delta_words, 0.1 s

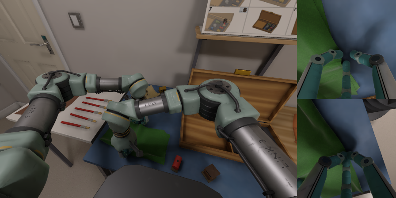R -92 506 246, 0 100 0, -96 0 -26, 0, tips 0 -5 148, 5 4 149, -6 3 148. L -44 505 414, 1 100 2, 19 -2 98, 18, tips 0 17 147, 15 -9 147, -14 -8 146. Base. Head 15 40. Camera 525, 0 65 76, 100 0 0

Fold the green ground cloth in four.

R left 1 up 15 near 1 open 10t500481500i515507498m486508498 L left 1 up 14 near 1 open 20t500514499i512493500m487493500 B500500500
